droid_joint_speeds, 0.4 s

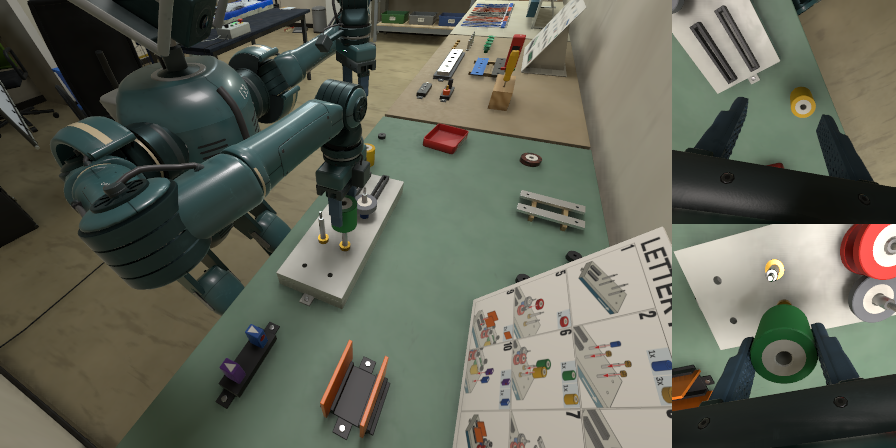R joints 107 22 -91 104 -73 91 -98, 389 -29 150, -1 0 -100, -1 100 0, 52. L joints 120 69 -80 128 -56 112 -63, 285 264 244, 0 0 -100, -77 64 0, 67. Torso joints 286. Base. Camera 585 -420 542, -34 63 -70, 90 44 -5

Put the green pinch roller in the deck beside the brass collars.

[-0.03, 0.00, -0.02, 0.02, -0.04, -0.03, 0.01, 0.62, 0.00, 0.00, 0.00, 0.00, 0.00, 0.00, 0.00, 0.39, 0.000, 0.000, 0.000, 0.000]
